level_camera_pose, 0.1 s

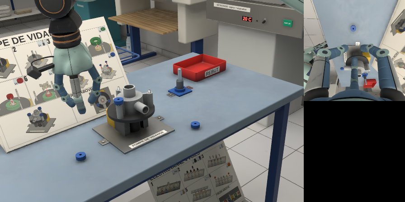R -187 361 745, 4 100 8, -18 -8 98, 35, tips 0 -26 147, 22 13 147, -22 13 147. Base. Camera 514, -2 44 90, 100 5 0
R453590436504600508482492598035t500500500i500500500m500500500 B500500500

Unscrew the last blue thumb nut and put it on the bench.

R461585442506599511524488596035
